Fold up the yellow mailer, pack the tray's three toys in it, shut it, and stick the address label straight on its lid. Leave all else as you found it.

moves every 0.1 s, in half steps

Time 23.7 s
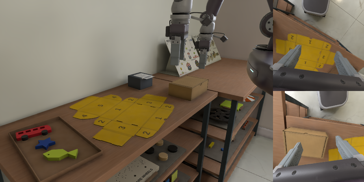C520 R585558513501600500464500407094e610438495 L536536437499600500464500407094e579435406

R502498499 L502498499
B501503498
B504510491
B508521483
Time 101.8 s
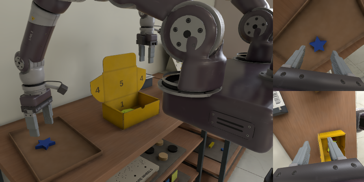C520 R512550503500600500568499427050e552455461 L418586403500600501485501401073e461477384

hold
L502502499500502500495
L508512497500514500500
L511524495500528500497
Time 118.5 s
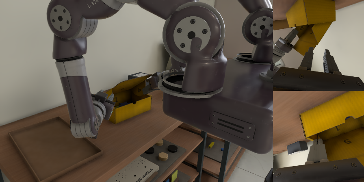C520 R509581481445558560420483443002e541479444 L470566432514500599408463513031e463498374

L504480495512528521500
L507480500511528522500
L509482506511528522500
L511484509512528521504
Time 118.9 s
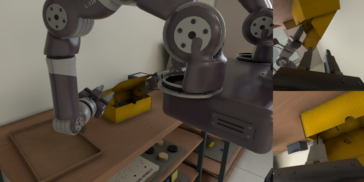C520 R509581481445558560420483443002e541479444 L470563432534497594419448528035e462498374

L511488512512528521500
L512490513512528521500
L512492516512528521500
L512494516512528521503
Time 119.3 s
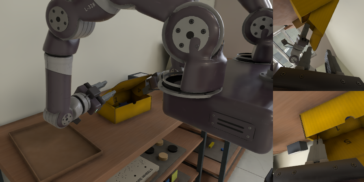C520 R509581481445558560420483443002e541479444 L472561435554496584436433538039e461499378

L512494516512528521500
L510494515512528521500
L512494516512528521500
L525496524509522516496
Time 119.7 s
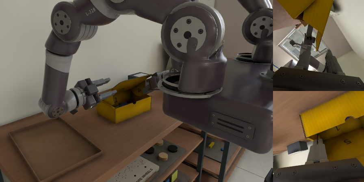C520 R509581481445558560420483443002e541479444 L474560439571499570456421543042e462501384

L546496541
L553498543501502502476
L539498531
L520498515
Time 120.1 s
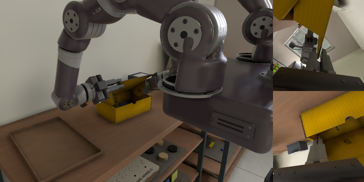C520 R509581481445558560420483443002e541479444 L483560447575500567461419544014e466500391

hold
hold
L502498499498500501486
hold
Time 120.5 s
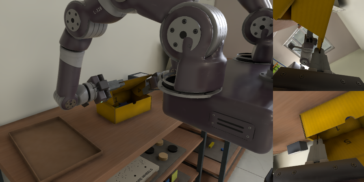C520 R509581481445558560420483443002e541479444 L483560448574500567461419544002e467499392

hold
hold
R502498499501500502512
hold
hold
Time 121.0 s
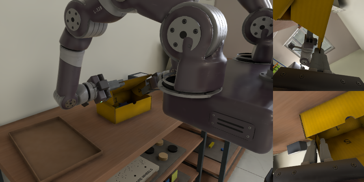C520 R509581481445557560420483442014e541479444 L483560448574500567461419544002e467499392

hold
R513490493
R530474481
R536472489501494502497e517478513 Le502502499
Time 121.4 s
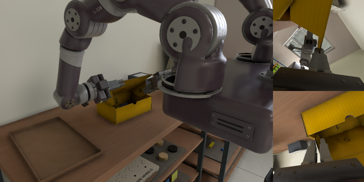C520 R511579479444557560420483442014e543477443 L483560448575500567461419544002e467499392

R528486512502482506500
R518500532501474509500
R512504538501470509500
R502502538503470510496
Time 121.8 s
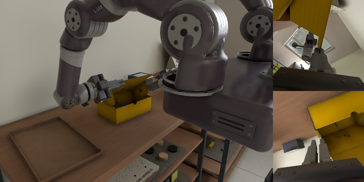C520 R515578484432554551432480430011e551478457 L483559448574500567461419544002e467499391

R492500533503470510500
R481500528503470510495
R474500526504470509500
R477508519503476508500
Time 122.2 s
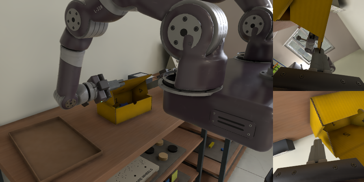C520 R512578490419547536450478416000e559483468 L484559448574500567461419544002e467499391

R481518511
R488526504 L507510495506500505500
R494532499 L512526486518500514500
R500526497 L516540481525500521500
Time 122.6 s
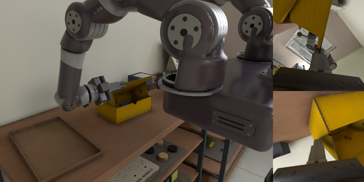C520 R509584492417545531455477414000e559489471 L485562446574500567465415539002e467501391

L518546480526500523500
R503510498 L514544485528500522500
L510536490528500522500
L507522495527500525500
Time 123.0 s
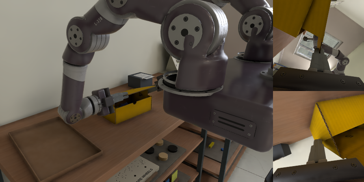C520 R509585492416545532455477414000e559491471 L487571443574500567479405523002e468509390

R500498497 L503506498527500525500
L500496503529500523500
L496490505529500523500
L494486509529500523500
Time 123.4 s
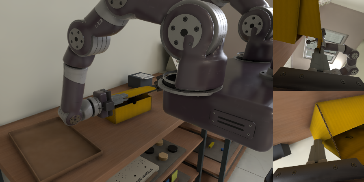C520 R509585492417545532455477414000e559491471 L487572444575501566499400502002e468510390

L494486512530498525500
L492488513532498524500
L490488514532498524500
L489488515529498523500
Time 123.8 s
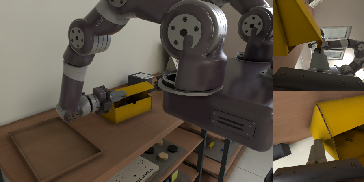C520 R509585492417546532455477414000e558491471 L485570446575501566518403481002e469510390

L489490515529498523500
L490496514532498524500
L494502512531498522500
L494506509531498522500
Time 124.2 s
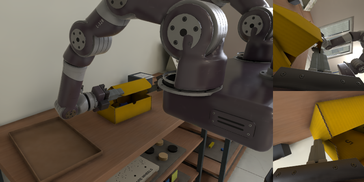C520 R509585492417546532455478414000e558491471 L483569448575501566532412465002e469511390

L494508509531498522500
L494508509531498522500
L495508511531498522500
L497504507524498517511
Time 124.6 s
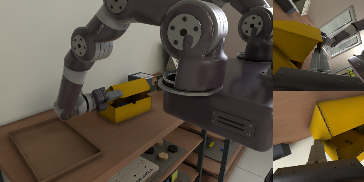C520 R509585492417546532455478414000e558491471 L481572450575501566548431446002e470515391

L501496502
L489490481
L458486451
L445480451502500506520
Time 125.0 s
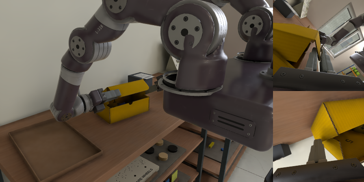C520 R509586492417546532455477414000e558491471 L477570446575500567551436443014e468515387

L458472483508504519500
L476468515511508529520
L483468524512508531500
L483468524512508531520
